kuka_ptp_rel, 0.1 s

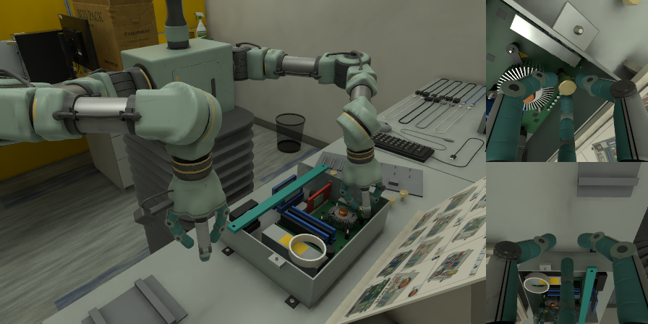R joints 115 51 -109 100 -109 106 42, 491 -303 187, 0 0 -100, -87 49 0, 32, tips 0 -24 147, 21 12 147, -21 12 147. L joints 93 23 -101 86 -130 99 100, 585 133 66, 17 13 -98, 39 90 19, 27, tips 0 21 147, 19 -11 147, -19 -11 147. Torso joints 310. Base. Camera 833 -525 587, -62 59 -51, 70 72 -2

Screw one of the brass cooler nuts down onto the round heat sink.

R: GRIP(32.1)
L: GRIP(18.0)
L: SET_thumb({thumb_x 0.0, thumb_y -1.0, thumb_z 0.0})
L: SET_index({index_x -1.0, index_y 1.0, index_z 0.0})
L: SET_middle({middle_x 1.0, middle_y 0.0, middle_z 0.0})
